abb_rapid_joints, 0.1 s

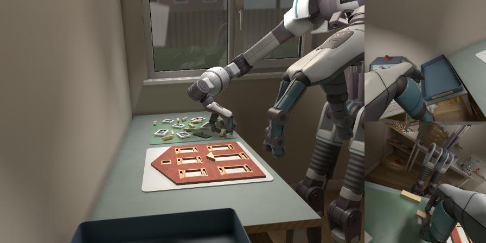R joints 37 52 -52 97 90 -94 -111, 439 -291 23, -1 0 -100, -82 57 1, 10, tips 24 36 133, 26 79 135, 9 54 83. L joints 32 58 -15 102 52 -73 19, 673 483 282, 0 0 -100, -100 0 0, 119, tips 21 13 152, 30 -130 154, 6 -130 154. Torso joints 569. Base. Camera 977 780 418, -28 -92 -26, -95 30 -5
T_ROB_R: MoveAbsJ [36.6,51.8,-52.0,97.2,90.5,-94.1,-110.9], vmax, fine, tool0;
T_ROB_R: g_MoveTo 10.0;
T_ROB_R: Set_thumb [23.7,36.2,132.8];
T_ROB_R: Set_index [26.0,78.9,135.4];
T_ROB_R: Set_middle [8.6,54.3,82.9];
T_ROB_L: MoveAbsJ [32.0,58.2,-14.9,102.2,51.9,-73.2,19.1], vmax, fine, tool0;
T_ROB_L: g_MoveTo 119.0;
T_ROB_L: Set_thumb [21.4,13.5,151.9];
T_ROB_L: Set_index [30.0,-129.6,153.6];
T_ROB_L: Set_middle [5.8,-130.1,154.5];
Set_torso [568.8];
Set_base [0.0,0.0,0.0];

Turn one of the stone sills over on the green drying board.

T_ROB_R: MoveAbsJ [36.7,51.9,-51.9,97.4,90.6,-94.2,-110.8], vmax, fine, tool0;
T_ROB_R: g_MoveTo 15.5;
T_ROB_R: Set_thumb [23.7,32.7,132.9];
T_ROB_R: Set_index [25.5,83.4,135.4];
T_ROB_R: Set_middle [8.7,54.3,90.6];
Set_base [0.1,-0.1,0.0];
